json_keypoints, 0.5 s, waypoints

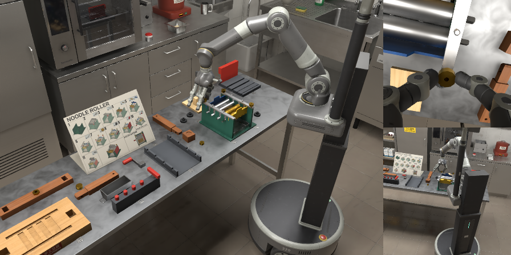R 630 115 1023, 0 0 -100, 24 97 0, 20, tips 0 -24 175, 30 107 171, 0 20 177, -30 107 171. Base. Camera 1 1775 2115, 32 -74 -59, -92 -40 1
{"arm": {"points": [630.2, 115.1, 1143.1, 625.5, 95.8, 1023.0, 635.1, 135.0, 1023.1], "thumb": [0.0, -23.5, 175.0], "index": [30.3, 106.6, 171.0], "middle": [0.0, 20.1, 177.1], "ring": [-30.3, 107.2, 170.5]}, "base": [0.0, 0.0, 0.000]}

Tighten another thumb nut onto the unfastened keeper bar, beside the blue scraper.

{"arm": {"points": [630.2, 115.1, 1143.1, 617.2, 111.6, 1023.2, 642.0, 118.8, 1023.1], "thumb": [0.0, -14.6, 172.0], "index": [30.3, 98.1, 175.0], "middle": [0.0, 6.4, 172.3], "ring": [-30.3, 100.5, 174.6]}, "base": [-0.1, 0.0, 0.000]}
